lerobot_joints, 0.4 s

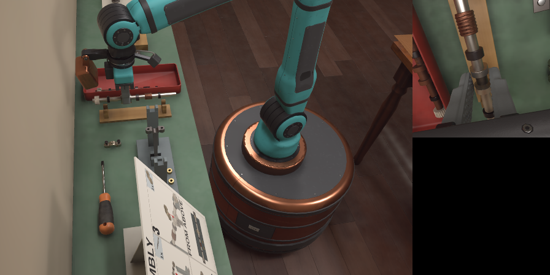R joints -2 -1 105 0 76 12, 642 17 916, -1 0 -100, 17 99 0, 20. Camera 783 827 1684, -29 -59 -75, -93 36 8
{"j1.pos": -1.7, "j2.pos": -0.7, "j3.pos": 105.2, "j4.pos": -0.1, "j5.pos": 75.7, "j6.pos": 11.5, "grip.pos": 18}

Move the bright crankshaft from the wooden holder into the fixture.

{"j1.pos": -4.2, "j2.pos": -1.7, "j3.pos": 97.3, "j4.pos": 0.0, "j5.pos": 84.6, "j6.pos": 25.8, "grip.pos": 0}
